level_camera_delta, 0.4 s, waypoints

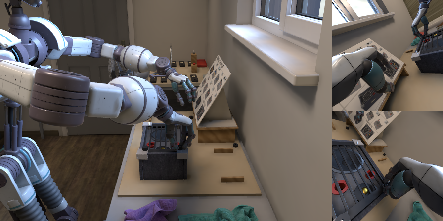R 38 583 1106, 2 100 1, 86 -3 50, 11, tips 21 42 152, 33 74 154, 9 73 153. L 93 553 1547, 31 88 -35, -57 47 67, 58, tips 22 -18 153, 34 -97 155, 9 -97 155. Base. Camera 1588, -1 37 93, 100 3 0

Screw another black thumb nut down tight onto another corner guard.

R500500503501529498489t512542480i496475489m499485493 L500501501500500500499t500500500i500500500 B500500500
